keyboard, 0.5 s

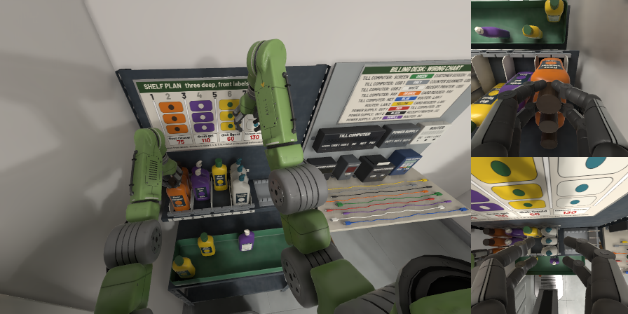R 49 302 536, -10 91 39, 99 6 11, 45, tips 18 -30 147, 18 30 146, -18 30 147, -18 -30 147. L -282 553 462, 2 99 10, -100 3 -9, 6, tips 19 10 145, 18 -12 146, -18 -13 145, -18 12 145. Base. Camera 1687, 0 65 76, 100 0 0

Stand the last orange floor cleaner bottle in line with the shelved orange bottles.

R> x1 L> f7 s1 x6
